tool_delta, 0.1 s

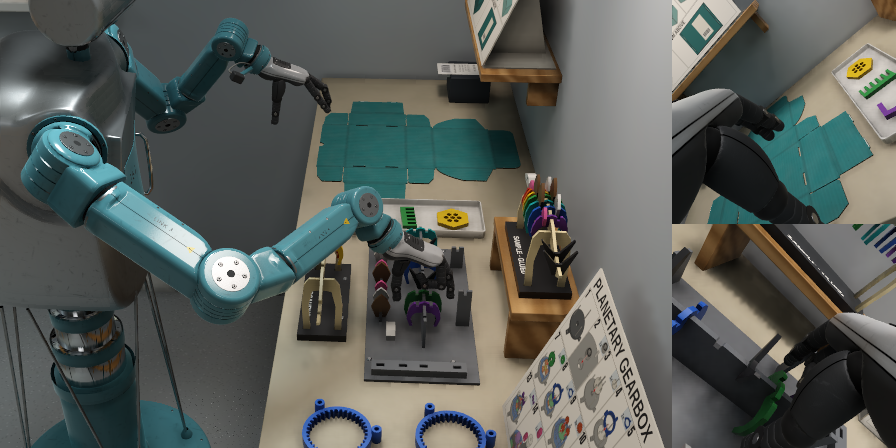R 155 949 1244, 9 100 -1, 99 -9 -5, 55, tips 15 -1 125, 15 94 125, 6 44 74. L -79 826 1734, 20 98 2, -97 20 -11, 96, tips 15 12 123, 21 -106 124, 4 -106 125. Base. Camera 1013, 0 54 84, 100 0 0

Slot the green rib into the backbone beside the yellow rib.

R500499512500500500501t499500500i500500500m500500500 L500500500500500500500
